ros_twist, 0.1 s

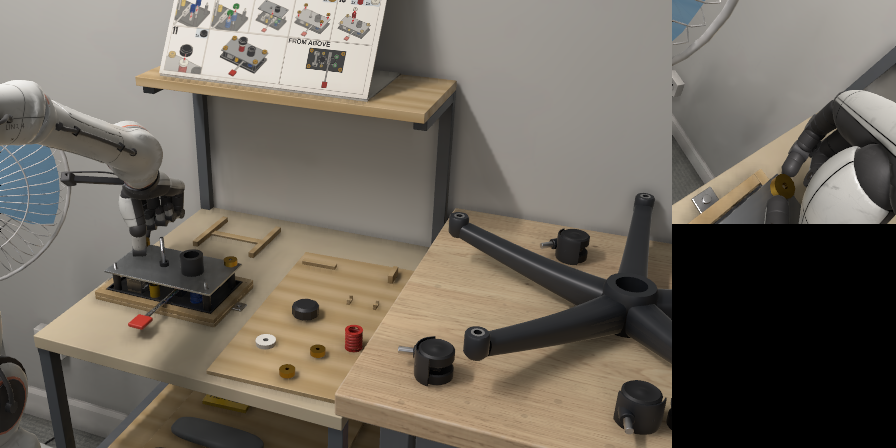R 604 144 58, 5 3 -100, 87 48 5, 14, tips 26 41 154, 25 89 157, 9 63 99, -14 59 88, -31 57 79. Base. Camera -494 -785 785, 81 39 -44, 43 -90 1

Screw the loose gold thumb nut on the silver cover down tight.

twist: {linear: {x: 0.000, y: 0.000, z: 0.000}, angular: {x: 0.00, y: 0.00, z: 0.00}}
gripper: {position: 0.013}
thumb: {thumb_x: -0.058, thumb_y: 0.025, thumb_z: -0.002}
index: {index_x: 0.057, index_y: -0.023, index_z: -0.002}
middle: {middle_x: 0.000, middle_y: 0.000, middle_z: 0.000}
ring: {ring_x: 0.000, ring_y: 0.000, ring_z: 0.000}
little: {little_x: 0.000, little_y: 0.000, little_z: 0.000}
cmd_vel: {linear: {x: 0.000, y: 0.000}, angular: {z: 0.00}}
